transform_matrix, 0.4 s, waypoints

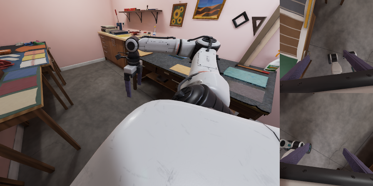R 334 -493 932, 0 0 -100, 0 -100 0, 128. L 390 202 978, 0 0 -100, 0 -100 0, 128. Base. Head -65 40. Camera 103 -77 1292, 33 -70 -64, -91 -42 0
right matrix: 1.000 0.000 0.004 0.334 0.000 -1.000 0.000 -0.493 0.004 0.000 -1.000 0.932; gripper: 0.128
left matrix: 1.000 0.002 0.005 0.390 0.002 -1.000 0.000 0.202 0.005 0.000 -1.000 0.978; gripper: 0.128
base: 0.000 0.000 0.000
head: -1.135 0.696

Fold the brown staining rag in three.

right matrix: 1.000 0.000 0.000 0.336 0.000 -1.000 0.000 -0.493 0.000 0.000 -1.000 0.931
left matrix: 1.000 0.002 0.000 0.392 0.002 -1.000 0.000 0.202 0.000 0.000 -1.000 0.977
base: 0.095 0.000 0.000
